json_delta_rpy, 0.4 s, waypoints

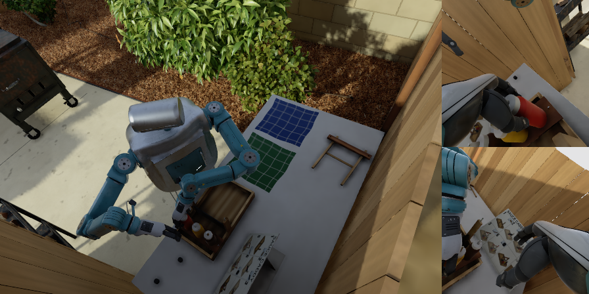R 460 -222 323, 18 18 -97, 69 68 26, 81, tips 15 -1 124, 21 95 125, 4 94 125. L 359 -147 160, 1 0 -100, -40 92 0, 42, tips 14 -17 124, 22 -74 125, 4 -74 126. Base. Camera 915 -85 1330, -55 21 -81, 53 84 -15

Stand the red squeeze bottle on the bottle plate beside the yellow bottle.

{"right": {"position": {"x": -0.1, "y": 0.2, "z": 0.3}, "thumb": {"thumb_x": 0.1, "thumb_y": -0.4, "thumb_z": 0.0}, "index": {"index_x": 0.0, "index_y": 0.2, "index_z": 0.0}, "middle": {"middle_x": 0.0, "middle_y": 0.2, "middle_z": 0.0}}, "left": {"position": {"x": 0.1, "y": 0.0, "z": -37.3}, "rotation": {"roll": -0.1, "pitch": -0.2, "yaw": 0.0}, "grip": 0.28, "thumb": {"thumb_x": 2.5, "thumb_y": -28.3, "thumb_z": -7.0}, "index": {"index_x": -1.8, "index_y": 19.0, "index_z": -4.8}, "middle": {"middle_x": 0.5, "middle_y": 11.4, "middle_z": -3.3}}, "base": {"forward": 0.0, "left": 0.2, "turn_left": 0.0}}
